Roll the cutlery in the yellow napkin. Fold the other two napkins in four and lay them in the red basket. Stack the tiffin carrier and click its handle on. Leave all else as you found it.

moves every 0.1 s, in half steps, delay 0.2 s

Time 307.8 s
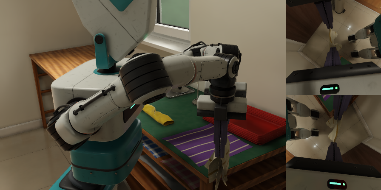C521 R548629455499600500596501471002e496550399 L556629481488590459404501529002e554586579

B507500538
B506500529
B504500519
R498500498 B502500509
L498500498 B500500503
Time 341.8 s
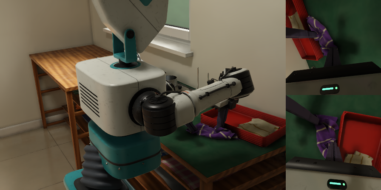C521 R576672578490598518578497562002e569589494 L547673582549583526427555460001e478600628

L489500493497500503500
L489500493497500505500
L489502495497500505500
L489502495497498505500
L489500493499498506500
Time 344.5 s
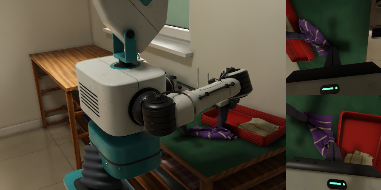C521 R577672579490598518580497560002e568590495 L538674577536591520420541456001e478598628

R508500508502504500500
R507502506500504500500
R509502506500506500500
R507502506
R505500503500502500500
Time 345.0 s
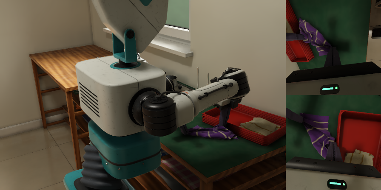C521 R579672580490598518582498557002e567591497 L538674576536591520420541456001e478598628

R503500503500502500500
R503500503
hold
hold
hold
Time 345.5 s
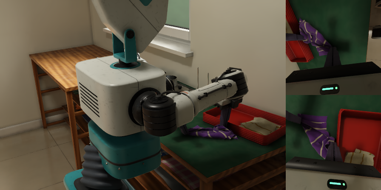C521 R580672581490598518583498555002e566592498 L538674577536591520420541456001e478598628

R500498492 L500498502500500502500
R498496483498502500500 L502498502499500506500
R494494472496502499500 L503494505496500507500
R493494466494504499500 L503492505494500509500
R492490461492504498500 L503492507494500509500
R493490457492504498500 L505490507495500511500
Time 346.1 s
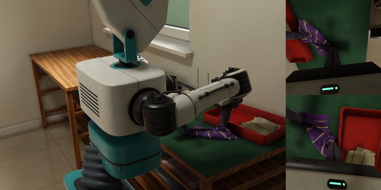C521 R580672578491598517584498554002e568589495 L538673577533593518419538456001e478597628

R495490458492504498500 L505490507495500511500
R495490458494502499500 L505488505493500511500
R495488460495502497500 L505488505494500509500
R495488460495502497500 L505486505496500507500
R497488460495502497500e506472475 L505486507496500507500e501484496
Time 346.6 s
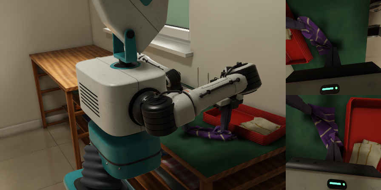C521 R578669567494599512586499551002e572583487 L539670579523596513415527454001e477595628

R497488460495502497500e504470474 L505486507496500507500
R495486460495502497500 L505484505497498505500
R497484458497502495500 L505484505497498505500
R499484461497502495500 L505484505496500507500
R499486461495502497500 L507482506496500507500
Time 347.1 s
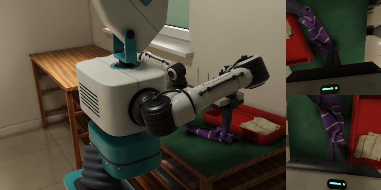C521 R577665556498600508587497549002e574575479 L540666580517598509414519453001e478592628

R499484461495500497500 L506482508497500505500
R499484461495500497500 L505482505497500505500
R500486465497502497500 L503482505497500505500
R500488471497502497500 L503486503499500506500
R500490480 L503490503499500504500
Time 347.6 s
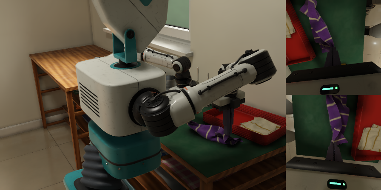C521 R576661545503600504587495549002e575569471 L542661582511599506413512452001e478590628

R501492488498500498500 L503494503
R499496494 L502496502500500502500
hold
hold
hold
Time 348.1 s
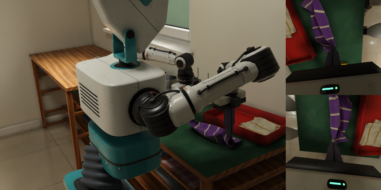C521 R576659539505600503587494548002e575566467 L543659583508600505413509452001e479589627

hold
R502490498 L502490500
R506478499 L503478503498500502500
R511466498 L509466504
R513460499500502502500 L513460507497500503500
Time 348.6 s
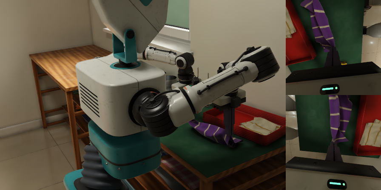C521 R577658539505600503587494548002e575566466 L543658583507600505413509452001e480588627

R515458497 L517456508
R516458500 L520458511499500504500
R518460500498500500500 L524462514
R520464500e491484502 L527464516e512478490
R518468502500500502500 L531466517
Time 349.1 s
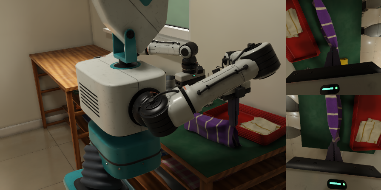C521 R580647539504600503588495547002e574563464 L547647585505600502412505452001e482584626

R518470502 L535468518500500502500
R518474502 L535476518
R516480504 L531482517
R512488503498500500500 L524486514
R508492502 L516492510
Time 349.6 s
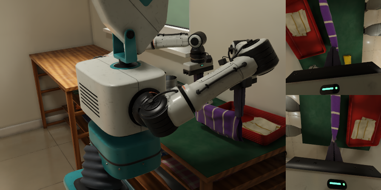C521 R586638539503600502588496547002e573560464 L555638589503600502412504452001e487580622

L507498506500500500500
L502500502
hold
hold
hold
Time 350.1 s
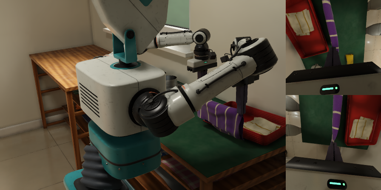C521 R587636540503600501588497548002e573560465 L559636592503600502412503452001e489579621

L500500500
hold
hold
hold
hold
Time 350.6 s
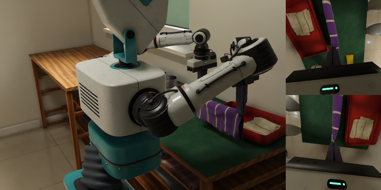C521 R587636540503600501588496548002e573560465 L559636592503600502412504452001e489579621

hold
hold
hold
hold
hold
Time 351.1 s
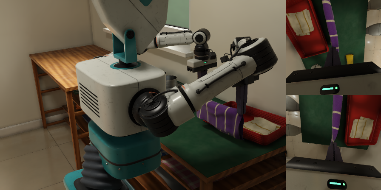C521 R587636540503600501588496548002e573560465 L559636592503600502412504452001e489579621

hold
hold
hold
R506508501 L506506501
R512516503 L512514503
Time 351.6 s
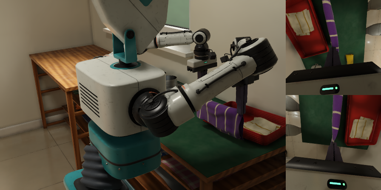C521 R587636540503600501588496548002e573560465 L559636592503600502412504452001e489579621

R516522502502500500500 L516522502500500498500
R516528502502500498500 L515528499
R510530500503500497500 L509532498501500496500
R504530499503498495500 L504532499503500495500
R495530497504500493500 L495530497504500493500
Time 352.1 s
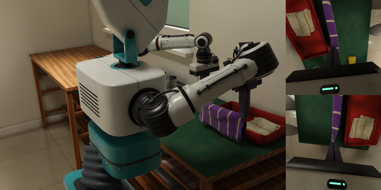C521 R591642540504600502588496548002e574563466 L562642592504600502412505452001e490582620

R485530493506500491500 L485530493504500491500e478506516
R480528489507500489500 L478526489505500489500
R476524486507500489500 L476522486507500489500
R476520486506500491500 L476520486506500491500
R474516486506500491500 L476518486504500491500
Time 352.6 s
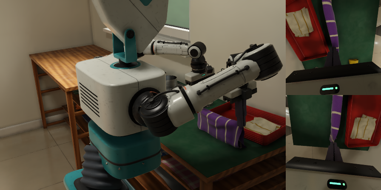C521 R587650538512599507587486547002e575563462 L559650590513599507413515453001e486584623

R473514484505500489500e492482488 L472516486504500491500
R472512486505500489500e490478492 L471514485507500489500
R472512486507500489500 L471512485507500489500
R472512486507500489500 L472512486504500491500
R472514486504500491500 L474514486504500491500
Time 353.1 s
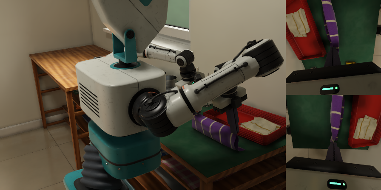C521 R580654534522597513585474546002e574559458 L552654586523597512415526454001e480586627

R472516486504500491500 L474516486507500489500
R474518486507500489500 L474518486507500489500
R474518486507500487500 L474518486507500489500
R474520486505500487500 L474520488507500489500e496506501
R476520486505500489500 L476520488507500489500
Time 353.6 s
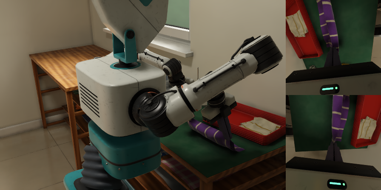C521 R573659530532593518581463545002e572557457 L545659582533593518419537456001e476589629

R478522487507500489500 L478520487507500489500
R480522487507500489500 L478522489507500489500
R482524490506500491500 L480524489504500491500
R482526490504500491500e503518533 L482526490504500491500
R484528490504500491500e501522539 L484530490506500491500
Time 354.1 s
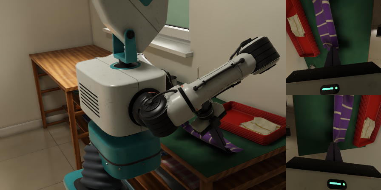C521 R567665527542587524577452542002e573559462 L538664579543587523423549458001e476592629

R483530492504500491500 L485530493506500491500
R487528493504500491500 L487528493504500493500
R491522496504500493500 L489524495504500493500
R493516496503500495500 L493516496
R495512497 L497510497501500496500
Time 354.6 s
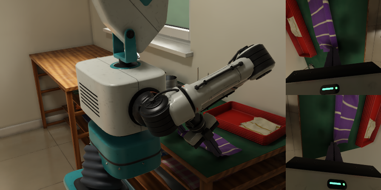C521 R562672525550582527572443540002e574566472 L534672576550582527428557460001e477599628

L497508497
R500502500
L498506502
hold
hold
R502492500500500500522 L500498502502500502523
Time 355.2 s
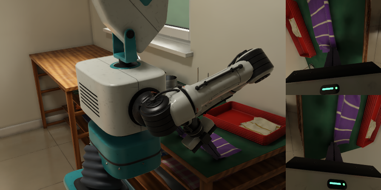C521 R562674524551581528571442539002e574569475 L534673576553580528430559461001e478602627

R502486500 L500492502
R500490500
hold
hold
hold
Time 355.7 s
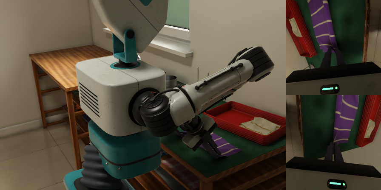C521 R562672524551581528571442539017e574568473 L533672576552581528429559462024e479602627

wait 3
R502486502500500502500 L502486502497500503500
R505472503497500505505 L505472505494500509505
R507462504493500511500e488452460 L508462508493500515500
R509456506495502513507e485448456 L510456508492500517507
R507464506497506512500 L513464507492504517500
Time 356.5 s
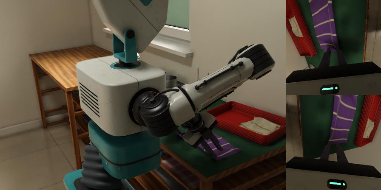C521 R562669524550583527572444540024e574565471 L534669576549583526427556460024e477599628

R503478505502510511504 L515476505496510516507
R503490505504516509500 L517484508499516514500
R501492504506518508500 L517486506499520512500
R499494504509520506500 L515488505502522511500
R501494504509520506503 L514488503502522511500
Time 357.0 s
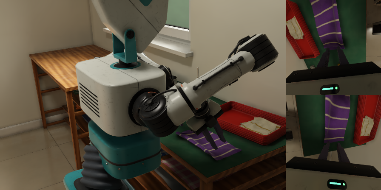C521 R564661526542588523581452534032e572557463 L538661578537591519417542464032e474590629

R501494506509520506500 L514490503502522511500e503480497
R499494506509520506500 L516492504502522511503e505482497
R497496505507520506500 L516492504504520511500
R498496508507520506500 L516492504504520511505
R498498508509520506500 L514494501502522511500
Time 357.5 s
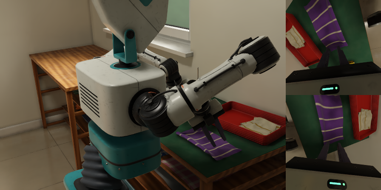C521 R564660527541588522588455514035e572558462 L542658580530594513407532483032e474586629

R496498507509520506504 L514496501502520511500
R496498507509518506500e496500507 L516498504502520511500
R498498510509518506505e499500506 L516498504502522511500
R498498510509520506500 L514498501502522511500
R496500509507520506500 L516498500502520511503
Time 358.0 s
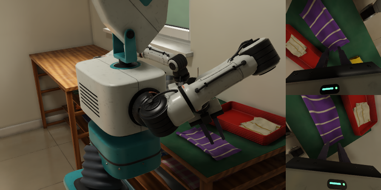C521 R563659529540589522592461494035e573559463 L546657580522597510403522503037e479584627

R496500509507520506500 L518500502502520511500
R498500510509520506500 L518500502500522508505
R498500510509520506500 L516500500501524506500
R497500512509520506504 L519500498501524504500
R497502514509522506500 L519502496499522506500
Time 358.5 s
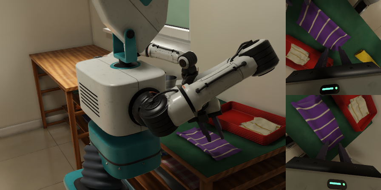C521 R562659532539590521590467473040e573561465 L550656581514599507403512523042e484584624

R497504514509522504505 L521502497499522506500
R497504514509520504500 L523502497499524504500
R496502516509520506500e497504514 L522502495499524504504
R496502516509520506500 L522502493499522506500
R494504517509520504503 L524502493499522506505
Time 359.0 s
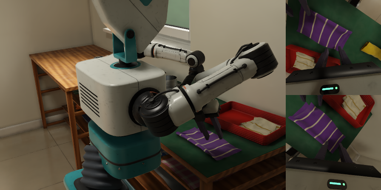C521 R561659536538590521584475452045e574564468 L556657580510599504411507545042e489585622

R494506517509522504500 L525504491499524506500
R496506520507522506500 L523504491499524504500
R495506521509520506500 L523504489499522504500e525498479
R493506523509520506500 L525504487501522506500
R493508523509520504500 L526504485501524506500
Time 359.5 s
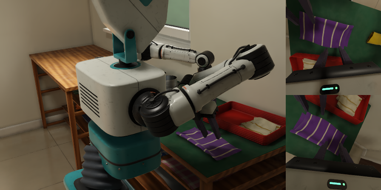C521 R560661540538590520574484434048e574566472 L562657577505600501423503563047e496586617

R492510525509522504503 L524506485499524504503
R493512531509522506500 L527510481500524502500
R492514535509520506500 L530514476500522500500
R492518537507518504500 L530518474500520500500
R490518535507516504500e488514536 L526520475500518500500
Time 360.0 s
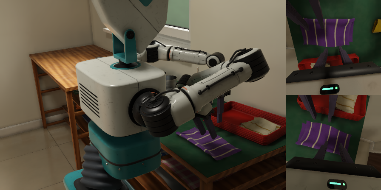C521 R558663548537591520559493420048e573570479 L569659573500600500439500579050e504587609

R492516527506512501500 L518516482500514498500
R496510518504506501500 L513510487500508498500
R498504510
L502502498
L500500500
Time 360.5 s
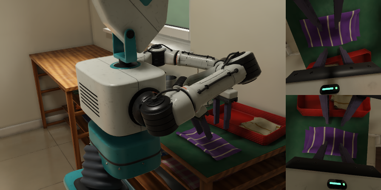C521 R556667556538591520548499412051e570574487 L575663567500600500451500587050e510590603

hold
hold
R500506500
R498512500
R497518497500502500500
R497522497
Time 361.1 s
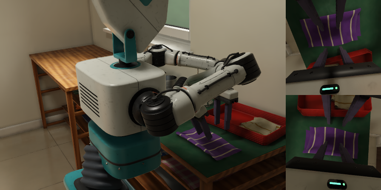C521 R556668556537591520548500412051e570575487 L576664567500600500451500587050e510590602

R495526497
R495524497
R497518497
R498510498
R498504500
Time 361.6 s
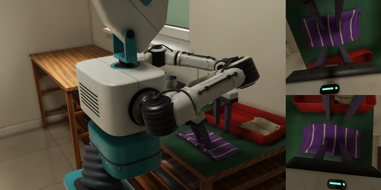C521 R554674555538591520547500412051e570579489 L576664567500600500451500587050e510590602

hold
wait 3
R500502500
hold
hold
R498500498500500500497
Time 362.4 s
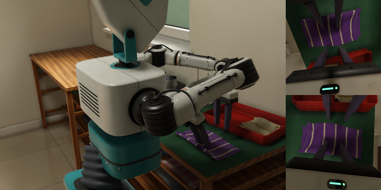C521 R554675555537591520547500412051e570580489 L576664567500600500451500587050e510590602

R495500497
R491500494
R485502493
R483502492
R485500493
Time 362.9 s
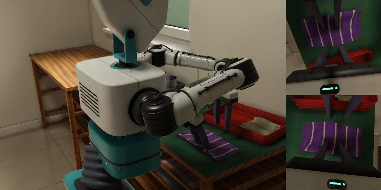C521 R553675554537591520547500412048e570580489 L576664567500600500451500587050e510590602

R486500491
R486502491500500500503
R487502493
R489502495
R493502496
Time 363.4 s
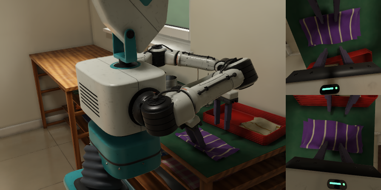C521 R549676552538590520547500412048e570580490 L576664567500600500451500587050e510590602

R497502497500500502497
hold
hold
R500502500500500500496
hold
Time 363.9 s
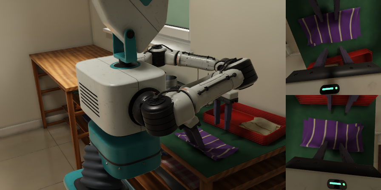C521 R547676551537591520547500412050e570580491 L576664567500600500451500587050e510590602

R500502500500500500503
hold
hold
R500492502
R501484504500500500506
R504478509
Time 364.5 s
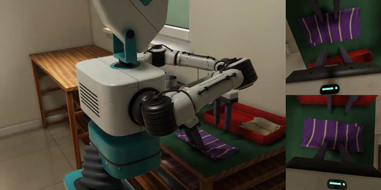C521 R547676551537591520547500412050e570580491 L576664567500600500451500587050e510590602

R505478513500498500500
R507486522
R511494531
R513498534
R514502530
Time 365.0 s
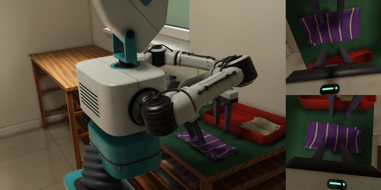C521 R548671554537591520548500412056e569578491 L576664567500600500451500587050e510590602

R514510522
R509518514
R506518510
R503514505
R502508502
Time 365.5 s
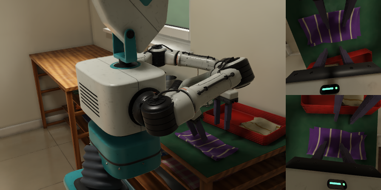C521 R552673561537591520548500412056e568580493 L576664567500600500451500587050e510590602

hold
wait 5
R500502500
R498502498
R493500496
R489500495
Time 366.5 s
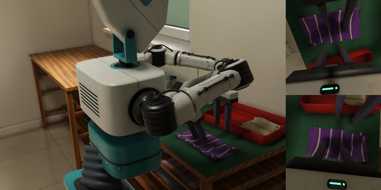C521 R552675562537591520548500412056e568582494 L576664567500600500451500587050e510590602

R485500495
R483502492
R483502492
R483504494
R483502494
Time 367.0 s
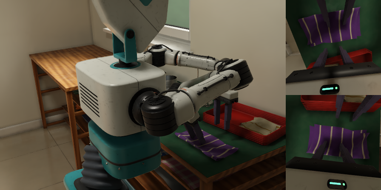C521 R549675561537591520548500413056e567582495 L576664567500600500451500587050e510590602

R485502493
R489502495
R492502498
hold
hold
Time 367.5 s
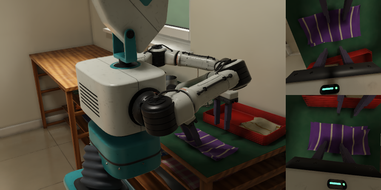C521 R545676559537591521548500412056e567582496 L576664567500600500451500587050e510590602

hold
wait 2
R500492498500500500497
R502484498
R505480497500502500500
R508482494
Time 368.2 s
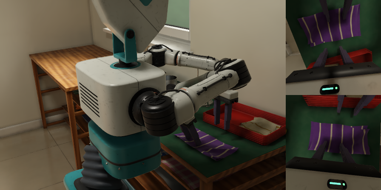C521 R544675559537591520548500412056e566582496 L576664567500600500451500587050e510590602

R513488489
R518496482
R521500478
R521502480
R514508485
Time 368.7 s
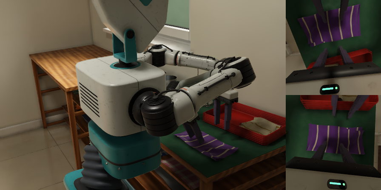C521 R548672555537591520548500412052e569580492 L576664567500600500451500587050e510590602

R508514490
R505514495
R505512497
hold
hold
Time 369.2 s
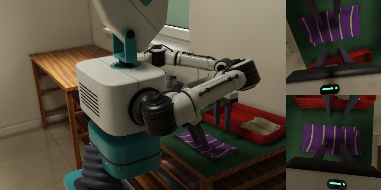C521 R551674552537591520548500412053e571580488 L576664567500600500451500587050e510590602

hold
R500502500
hold
R502504500
hold
R500502500
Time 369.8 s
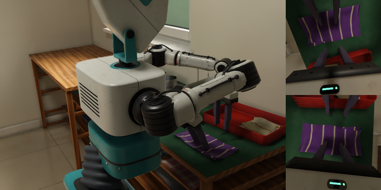C521 R551675552537591520548500412053e571581488 L576664567500600500451500587050e510590602

R500502500
R502504500500500502491
hold
R500500500500500500500
R500502502
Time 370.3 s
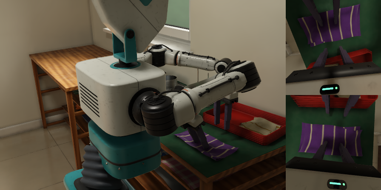C521 R552676552537591520548500412052e571582488 L576664567500600500451500587050e510590602

R502504502
R502504500
R502504500500500500490
hold
R500506500
